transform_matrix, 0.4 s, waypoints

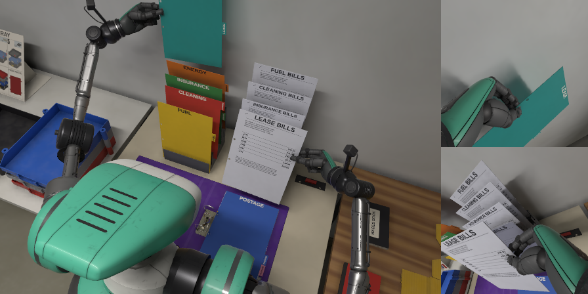R 520 -264 311, 1 95 -32, 94 -12 -32, 0, tips 15 41 124, 25 51 125, 7 52 125, -10 42 56, -20 37 55. L 725 267 563, 10 -97 24, -99 -11 -5, 0, tips 16 -42 123, 19 -53 125, 5 -50 123, -10 -40 61, -20 -37 56. Base. Camera -153 -251 1137, 59 20 -78, 35 -94 2
right matrix: 0.338 0.941 0.014 0.520 0.293 -0.120 0.949 -0.264 0.894 -0.317 -0.316 0.311; gripper: 0.000; thumb: 0.015 0.041 0.124; index: 0.025 0.051 0.125; middle: 0.007 0.052 0.125; ring: -0.010 0.042 0.056; little: -0.020 0.037 0.055
left matrix: -0.073 -0.993 0.097 0.725 0.230 -0.111 -0.967 0.267 0.970 -0.048 0.237 0.563; gripper: 0.000; thumb: 0.016 -0.042 0.123; index: 0.019 -0.053 0.125; middle: 0.005 -0.050 0.123; ring: -0.010 -0.040 0.061; little: -0.020 -0.037 0.056
base: 0.000 0.000 0.000

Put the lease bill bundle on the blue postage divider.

right matrix: 0.624 0.762 -0.175 0.480 0.329 -0.052 0.943 -0.267 0.709 -0.646 -0.283 0.266; thumb: 0.019 0.070 0.109; index: 0.020 0.037 0.118; middle: 0.005 0.037 0.116; little: -0.020 0.037 0.056
left matrix: -0.085 -0.992 0.096 0.702 0.240 -0.114 -0.964 0.270 0.967 -0.059 0.247 0.631; thumb: 0.019 -0.070 0.108; index: 0.020 -0.038 0.118; middle: 0.005 -0.039 0.117; ring: -0.010 -0.041 0.062; little: -0.019 -0.037 0.056
